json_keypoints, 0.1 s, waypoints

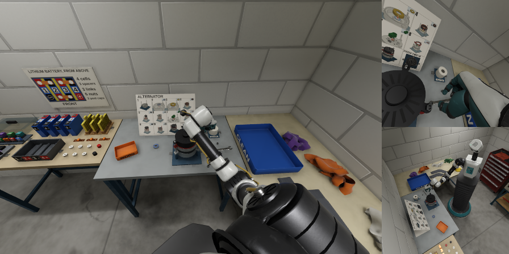R 462 -457 193, 1 0 -100, 48 -88 1, 8, tips 15 31 124, 16 63 126, 6 43 74, -10 40 66, -21 39 60. Base. Head -37 41. Camera 59 -56 733, 60 -45 -66, -60 -80 0
{"arm": {"points": [461.3, -456.4, 312.7, 455.6, -444.6, 192.6, 468.9, -468.9, 192.8], "thumb": [15.1, 30.6, 124.1], "index": [15.6, 63.1, 125.8], "middle": [6.2, 43.3, 74.0], "ring": [-9.8, 40.4, 66.3], "little": [-21.4, 39.1, 59.6]}, "base": [0.0, 0.0, 0.000], "head": [-0.647, 0.722]}

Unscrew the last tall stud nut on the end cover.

{"arm": {"points": [464.0, -424.9, 320.9, 458.7, -411.9, 201.0, 469.4, -437.1, 200.9], "thumb": [15.2, 30.3, 124.2], "index": [15.4, 62.6, 124.9], "middle": [6.5, 43.2, 73.9], "ring": [-9.9, 40.2, 66.0], "little": [-21.2, 39.1, 59.6]}, "base": [-0.4, -0.5, 0.001]}
